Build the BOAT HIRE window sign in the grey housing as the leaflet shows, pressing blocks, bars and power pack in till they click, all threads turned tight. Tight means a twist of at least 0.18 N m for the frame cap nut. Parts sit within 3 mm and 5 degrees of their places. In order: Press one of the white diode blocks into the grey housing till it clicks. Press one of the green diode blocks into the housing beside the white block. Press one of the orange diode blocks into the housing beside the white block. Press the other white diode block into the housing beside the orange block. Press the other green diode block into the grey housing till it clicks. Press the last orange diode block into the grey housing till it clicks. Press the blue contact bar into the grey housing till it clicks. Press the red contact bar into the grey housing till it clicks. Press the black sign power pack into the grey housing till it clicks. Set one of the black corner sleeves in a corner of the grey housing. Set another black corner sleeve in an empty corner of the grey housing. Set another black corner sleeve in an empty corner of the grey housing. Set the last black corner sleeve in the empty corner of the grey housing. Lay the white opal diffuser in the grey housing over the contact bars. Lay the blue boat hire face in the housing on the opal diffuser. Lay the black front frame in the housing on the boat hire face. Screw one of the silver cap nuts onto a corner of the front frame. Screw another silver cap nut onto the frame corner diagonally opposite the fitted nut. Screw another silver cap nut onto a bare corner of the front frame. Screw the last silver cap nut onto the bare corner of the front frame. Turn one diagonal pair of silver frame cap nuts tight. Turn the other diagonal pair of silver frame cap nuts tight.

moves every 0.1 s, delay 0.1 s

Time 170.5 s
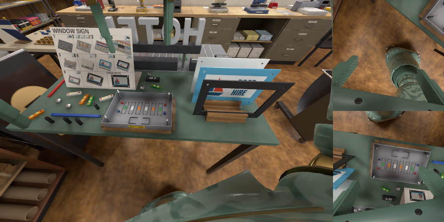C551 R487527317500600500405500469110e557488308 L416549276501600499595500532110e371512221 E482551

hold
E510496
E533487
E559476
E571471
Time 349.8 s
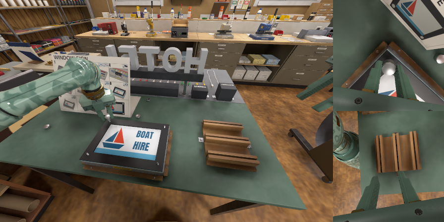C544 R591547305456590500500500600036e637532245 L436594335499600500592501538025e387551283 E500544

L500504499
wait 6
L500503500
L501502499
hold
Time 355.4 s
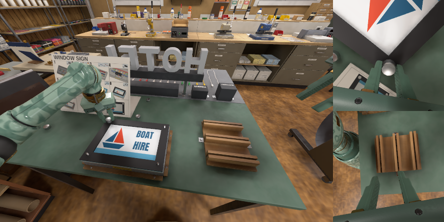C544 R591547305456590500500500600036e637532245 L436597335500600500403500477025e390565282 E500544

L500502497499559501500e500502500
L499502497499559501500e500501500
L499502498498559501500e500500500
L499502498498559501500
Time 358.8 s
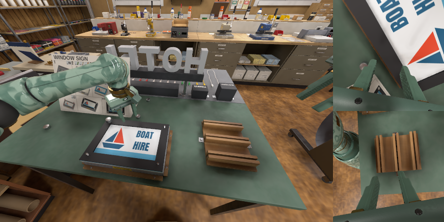C544 R591547305456590500500500600036e637532245 L461591336500600499429499430046e400544294 E500544

L505505538501457500500
L504512532501464500500
L503519524501474500500
L501523514501486500500
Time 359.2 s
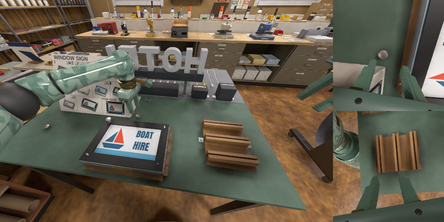C544 R591547305456590500500500600036e637532245 L463594351500600499480499402046e411541299 E500544

L501522506
L500514501
hold
hold
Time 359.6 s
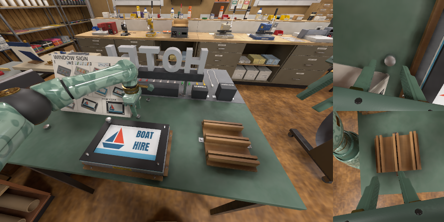C544 R591547305456590500500500600036e637532245 L464602354500600500487500401046e414546300 E500544

hold
hold
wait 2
L500510498
L501520497
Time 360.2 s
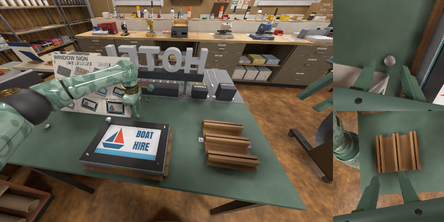C544 R591547305456590500500500600036e637532245 L464602354500600500487500401046e414546300 E500544

L501522497
L500518498
L500510499
hold
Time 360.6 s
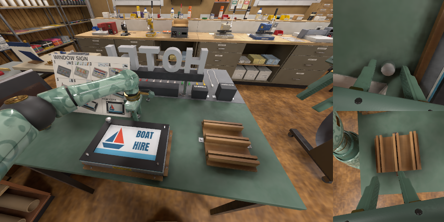C544 R591547305456590500500500600036e637532245 L464611353500600500487500401046e414551300 E500544

L500500500
L500500500500500500460
L500500499500500500460
L500499499500500500469
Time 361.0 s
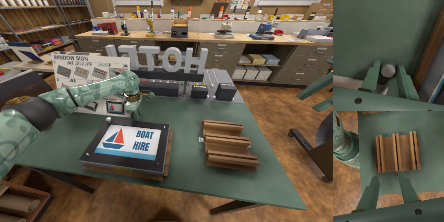C544 R591547305456590500500500600036e637532245 L464612354500600500487500401025e414552300 E500544

hold
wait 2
L500484500
L500467499
L502454496
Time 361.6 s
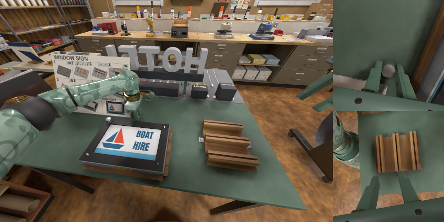C544 R591547305456590500500500600036e637532245 L464609353500600500487500401024e414550300 E500544

L505450490500497500500
L513461477500483499500
L521476464499468499500
L527489454499460500500
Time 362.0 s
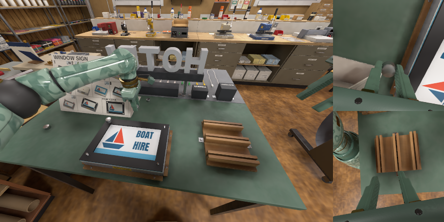C544 R591547305456590500500500600036e637532245 L467590348501600501498501400024e411539300 E500544

L530496449499459500500
L531499447499459499500
L531500447499458499500
L531500446499458499500
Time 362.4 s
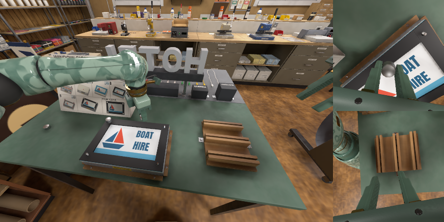C544 R591547305456590500500500600036e637532245 L479588328500600501555501416024e411528299 E500544

L531500447499459499500
L528501451499460499500
L524503458499463499500
L518509469499475499500
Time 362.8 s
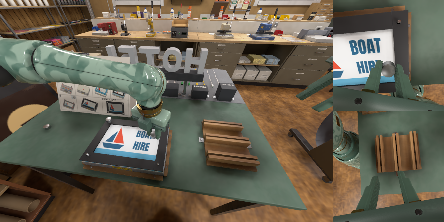C544 R591547305456590500500500600036e637532245 L491588306499600501593501464024e421516299 E500544

L512513480499488499500
L506510490
hold
hold
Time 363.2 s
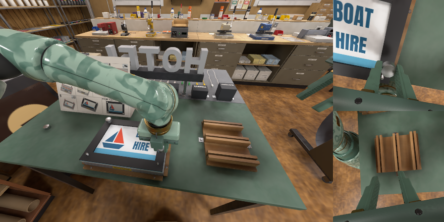C544 R591547305456590500500500600036e637532245 L496592297500600500599500487024e427514300 E500544

hold
hold
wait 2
L497500491
L495501482
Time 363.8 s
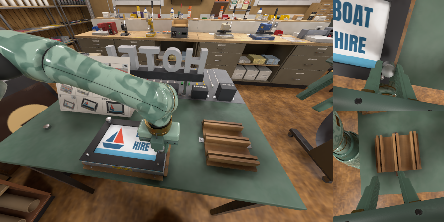C544 R591547305456590500500500600036e637532245 L496592296500600500599500487024e427514300 E500544

L495501479
L496502481
L497504487
L498506493
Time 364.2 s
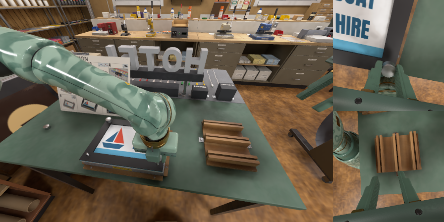C544 R591547305456590500500500600036e637532245 L494594288500600500599500487024e427512299 E500544

L499507497
L500506499
hold
hold
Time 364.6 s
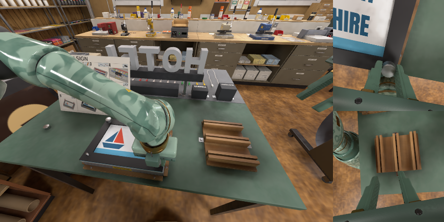C544 R591547305456590500500500600036e637532245 L494596287500600500599500487024e428514300 E500544

L500502500
L500504500500504500500
L500505500500524500500
L500503500500546500500
L500501500501556499500
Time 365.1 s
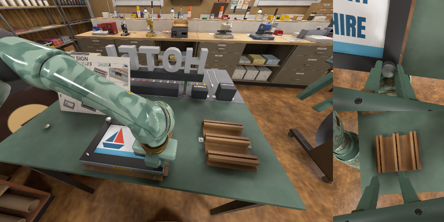C544 R591547305456590500500500600036e637532245 L494598287500600500596500472024e427516300 E500544

L500501500501558500500
L500500500501558500500e494524504
L500500500501559500500
L500500501501559500500
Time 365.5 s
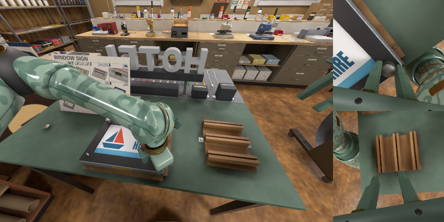C544 R591547305456590500500500600036e637532245 L494598287500600500541500409024e425526302 E500544

L500500501501555500500
L500500501501542500500e498517501
L500500501501527500500
L500500501501521500500
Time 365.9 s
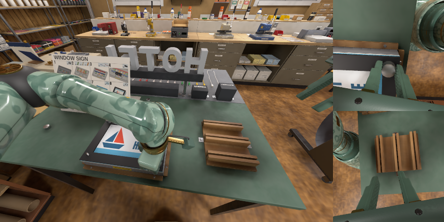C544 R591547305456590500500500600036e637532245 L494598287500600499465499406024e423534303 E500544

L499500501501519500500
L499500501501519500500
L499500502502522500500
L499500502502535499500e499516500
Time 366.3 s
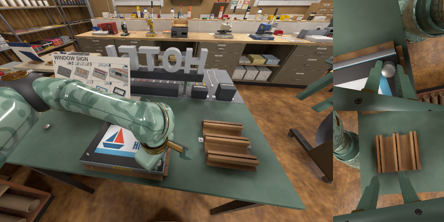C544 R591547305456590500500500600036e637532245 L494598287499600499438499421024e423538303 E500544

L499500502502550500500
L500500502502557500500
L500500502501558500500e500524498
L500500502501559500500
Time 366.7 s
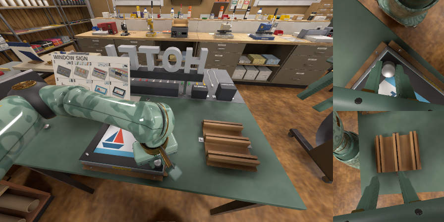C544 R591547305456590500500500600036e637532245 L494598286499600499403499477024e423544303 E500544

L500500502501559499500
L500500502501558499500e501524496
L500500502502558500500
L500500502502558500500
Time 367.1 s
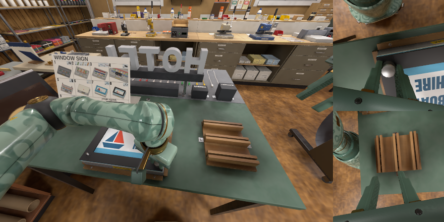C544 R591547305456590500500500600036e637532245 L494598287499600499421500561024e423555302 E500544

L500501502501558500500e503525494
L500501502501559500500
L500501502501559500500e502513497
L500501502501558500500e500506499
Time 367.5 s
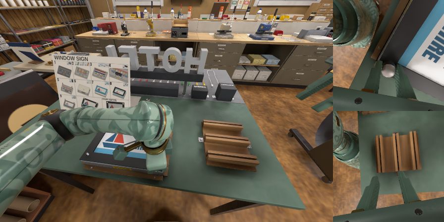C544 R591547305456590500500500600036e637532245 L494598287500600499497501600024e425564300 E500544

L500501502501555500513
L500501502501538500500
L500501500501518500500
L500499499501506500500
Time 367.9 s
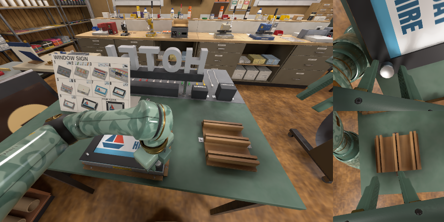C544 R591547305456590500500500600036e637532245 L494598287500600500566501575037e426567299 E500544

hold
hold
hold
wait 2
L494489501500499500508
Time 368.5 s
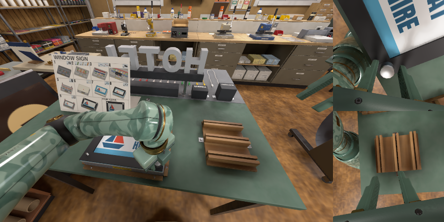C544 R591547305456590500500500600036e637532245 L494598287500600500570500571037e426568299 E500544

L486479504500496500500
L473481508500482500500
L459489512499468500500
L450495516499461499500
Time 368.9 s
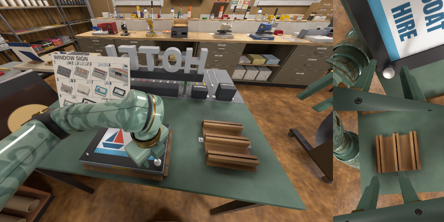C544 R591547305456590500500500600036e637532245 L488592289500600501561500579045e419560300 E500544

L445498517500460500500e443492473
L444500517500460501500
L444500517500460501500
L443500518500460501500
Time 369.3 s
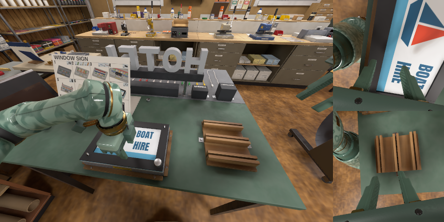C544 R591547305456590500500500600036e637532245 L465591297501600500506500600045e395556289 E500544

L443500518500461501500
L443500517500461501500
L444500517500460501500
L444499517501460501500
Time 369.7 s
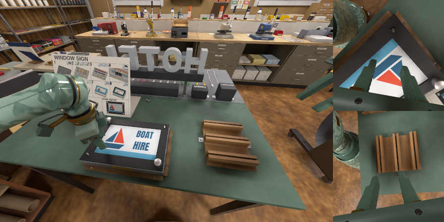C544 R591547305456590500500500600036e637532245 L441591305500600500448501585045e377552272 E500544

L444499518501461501500
L444499518501461500500
L444500517500460500500
L444500517500461501500
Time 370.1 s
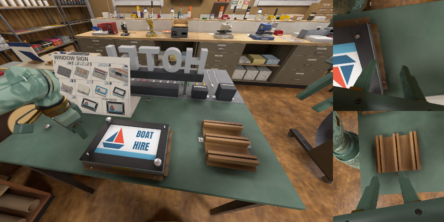C544 R591547305456590500500500600036e637532245 L416591313501600500408501540045e369548258 E500544

L445500517501461501500
L445499518501461501500
L445499518500461501500
L445500518500460501500
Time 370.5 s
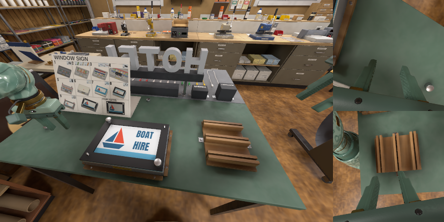C544 R591547305456590500500500600036e637532245 L392591321501600500402501481045e367546253 E500544

L445501518501460501500
L446501518501461501500
L448503517501461501500
L456511514500467501500
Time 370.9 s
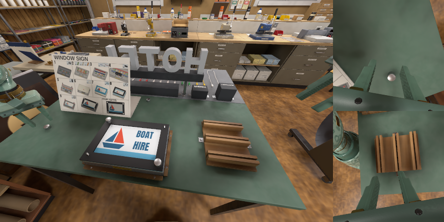C544 R591547305456590500500500600036e637532245 L368591329501600500430500428045e368546256 E500544

L468520511500476501500
L482524507500487502500
L493523504
L500514502
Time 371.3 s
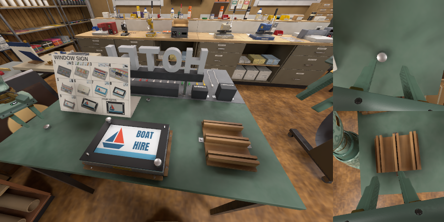C544 R591547305456590500500500600036e637532245 L353598333501600499462500407045e372548263 E500544

hold
hold
hold
hold
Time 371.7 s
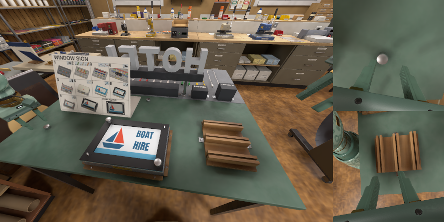C544 R591547305456590500500500600036e637532245 L353602334500600500462499408045e372549264 E500544

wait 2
L502509505501500499500
L503519509
L502523507
L501520503
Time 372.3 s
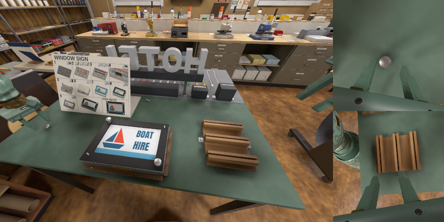C544 R591547305456590500500500600036e637532245 L353606336500600500462500408045e374551266 E500544

L500511500
L500503499
hold
L500499500500500500460
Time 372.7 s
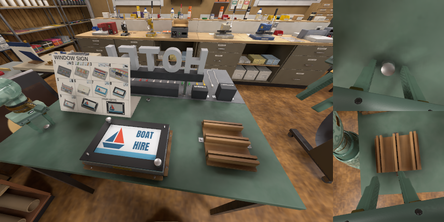C544 R591547305456590500500500600036e637532245 L354612337500600500462500408045e375553267 E500544

L500499500500500500460
L500499499500500500460
hold
hold
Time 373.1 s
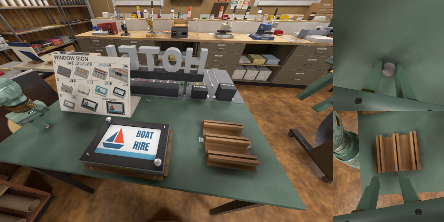C544 R591547305456590500500500600036e637532245 L353612337500600500462500408024e374553267 E500544

hold
L501486500
L501470500
L502457499
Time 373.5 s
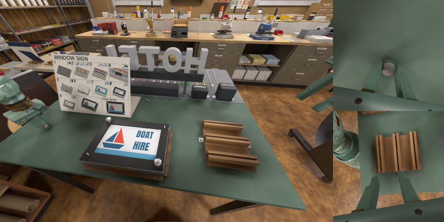C544 R591547305456590500500500600036e637532245 L354608337500600500462500408024e374553266 E500544

L507453497500498499500
L517461493500487500500
L529473488500475500500
L540486482500466500500e488489478
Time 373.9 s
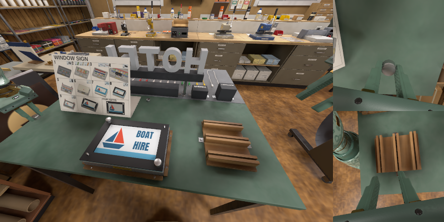C544 R591547305456590500500500600036e637532245 L359590335500600501474501403024e372546264 E500544

L547495479500460499500e489490477
L551500478500458499500
L553501478500458499500
L553501477500458498500
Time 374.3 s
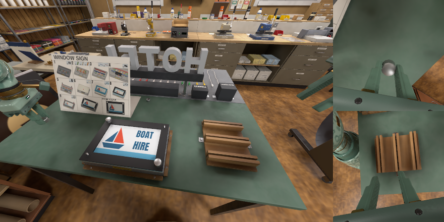C544 R591547305456590500500500600036e637532245 L379588326499600501532501405024e367542254 E500544

L553500477501458498500
L552500477500459499500
L553501478500458499500
L554501478500458498500
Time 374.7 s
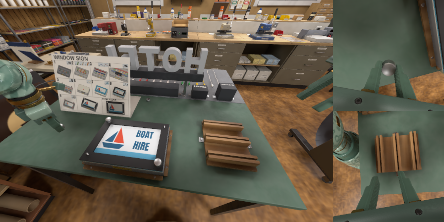C544 R591547305456590500500500600036e637532245 L401588316499600501581501442024e366541251 E500544

L552500478500459498500
L546502480500460498500
L539505483500464498500
L529510488500477499500
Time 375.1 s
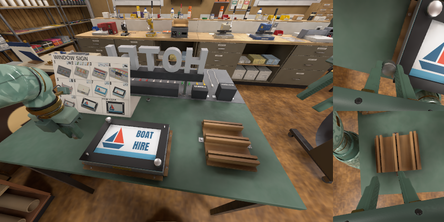C544 R591547305456590500500500600036e637532245 L421588307500600500600500498024e368540256 E500544

L518513492500490499500
L509509495
L503503498
hold
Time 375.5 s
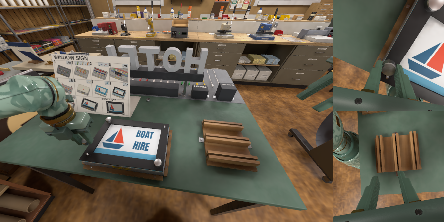C544 R591547305456590500500500600036e637532245 L428592304500600500599500513024e370541260 E500544

hold
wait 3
L503501488
L506502478
L505503478
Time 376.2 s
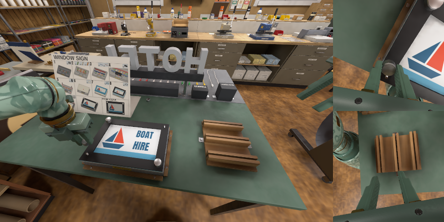C544 R591547305456590500500500600036e637532245 L429593302500600500599500513024e369541259 E500544

L504505485499499500500
L502507492
L501507497
L500504499
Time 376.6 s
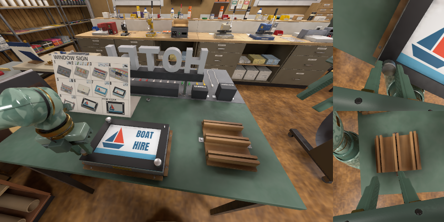C544 R591547305456590500500500600036e637532245 L430595295500600500599500514024e368541257 E500544

hold
hold
hold
L500501500
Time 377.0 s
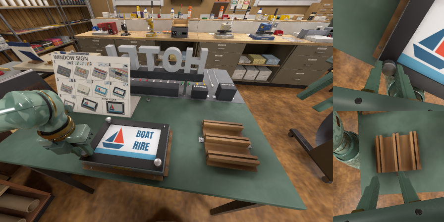C544 R591547305456590500500500600036e637532245 L430596295500600499599500514024e368542257 E500544

L500503500500505500500
L500504500500525500500
L500502500500546501500
L500501500500557501500
